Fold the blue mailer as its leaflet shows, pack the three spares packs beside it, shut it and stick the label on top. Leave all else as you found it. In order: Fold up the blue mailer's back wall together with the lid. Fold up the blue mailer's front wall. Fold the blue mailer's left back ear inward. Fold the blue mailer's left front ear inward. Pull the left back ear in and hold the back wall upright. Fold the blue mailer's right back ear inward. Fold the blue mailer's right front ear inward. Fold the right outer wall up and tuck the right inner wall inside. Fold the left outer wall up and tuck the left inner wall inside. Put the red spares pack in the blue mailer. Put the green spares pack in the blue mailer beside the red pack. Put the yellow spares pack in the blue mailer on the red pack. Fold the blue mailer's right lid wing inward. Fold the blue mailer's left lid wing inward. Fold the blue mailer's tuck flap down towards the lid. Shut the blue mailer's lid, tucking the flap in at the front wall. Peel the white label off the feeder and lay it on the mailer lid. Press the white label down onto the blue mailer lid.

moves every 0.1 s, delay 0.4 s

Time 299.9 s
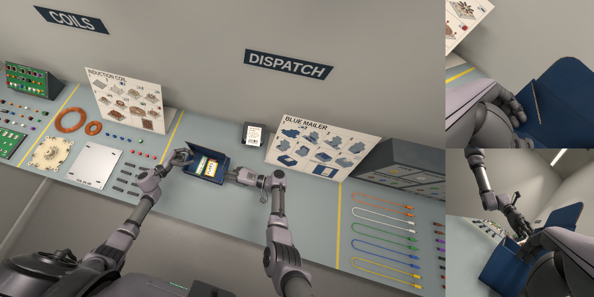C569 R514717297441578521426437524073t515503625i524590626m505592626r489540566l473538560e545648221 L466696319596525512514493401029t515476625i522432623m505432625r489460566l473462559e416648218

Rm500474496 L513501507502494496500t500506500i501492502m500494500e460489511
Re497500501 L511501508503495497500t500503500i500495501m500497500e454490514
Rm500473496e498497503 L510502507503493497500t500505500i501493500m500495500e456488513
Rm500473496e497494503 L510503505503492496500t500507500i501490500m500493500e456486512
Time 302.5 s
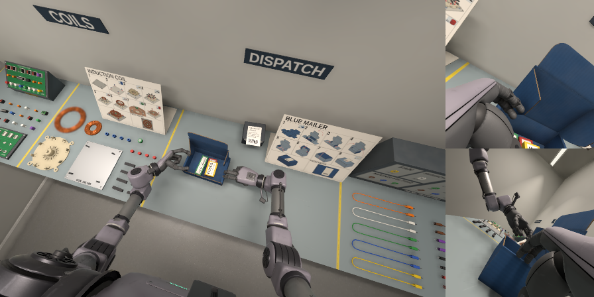C569 R513716297441578521426437524074t515503625i525591625m505592625r489540566l473538560e545648221 L456699315591539488490493401058t515490625i524417626m505417626r489460566l473462559e404644227

Rm500472497 L501462510510505504500i500501500m500501500r500500501l500500501
L510451509513501501500t501488499i500505500m500505499r500499498l500500499
L513448508513500500500t500499500i500502500m500502500r500500499l500500499
L513448509513500499500t500498500
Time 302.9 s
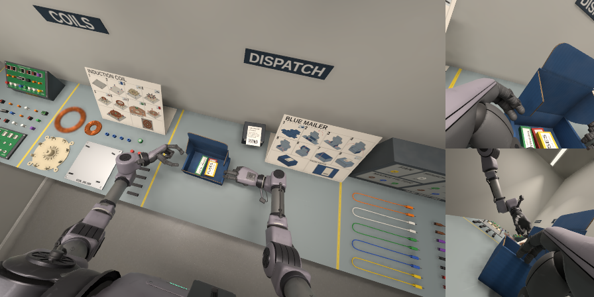C569 R513716297441578521426437524073t515503625i525591625m505591625r489540566l473538560e545648221 L446695319581552473471495404050t515485624i523420625m505421625r489460566l473462559e396640237

L513448509513500499500t499502500i500501500r500500501l500500501
L512456507511500499500
L506477504506499499500
hold
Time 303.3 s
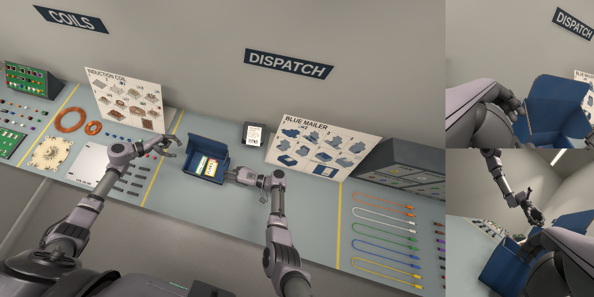C569 R513716297441578521426437524074t515503625i525591625m505592625r489540566l473538560e545648221 L450675324578559481468511406041t515480624i523424625m505425625r489460565l473462559e388634234

L500500499
Ri500499501
R500512498m500472497 L500501500
R499512500 L498501503 B498498500
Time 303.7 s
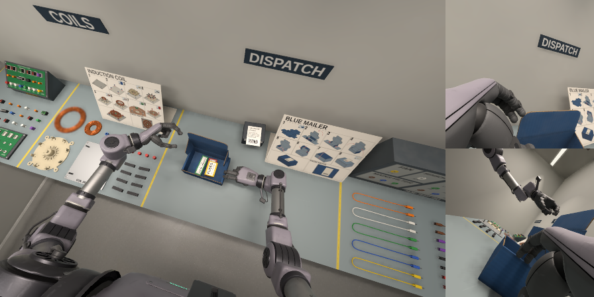C569 R513716297441578521426437524074t515503625i525591625m505592625r489540566l473538560e545648221 L454660327579560489469523408041t515481624i523424625m505425625r489460566l473462560e384631235

R497512503i500498500 L496500506 B496496500
R495512506 L494500507 B494493500
R494512508 L493500509 B493491500
R493512509 L493501510 B492490500
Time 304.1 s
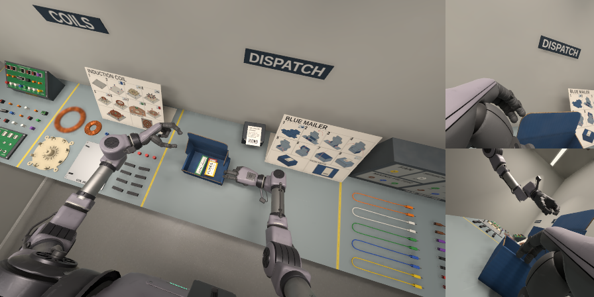C569 R513716297441578521426437524074t515503625i525591626m505592625r489540566l473538560e545648221 L454660327579560489469523408041t515481624i523425625m505425625r489460566l473462560e384631235

R493512509 L493500511 B491490500
R494512508 L493500509 B492490500
R495512506 L494500508 B493492500
R497512503 L496500506 B496495500
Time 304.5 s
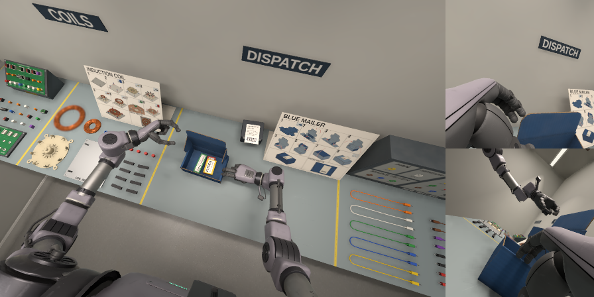C569 R507716297441578521426437524073t515503625i524591626m505591625r489540566l473538560e542647222 L448661327579560489470523408041t515481624i523425625m505425625r489460566l473462560e382632234

R499512500i500498500 B498498500
R500512498
hold
hold
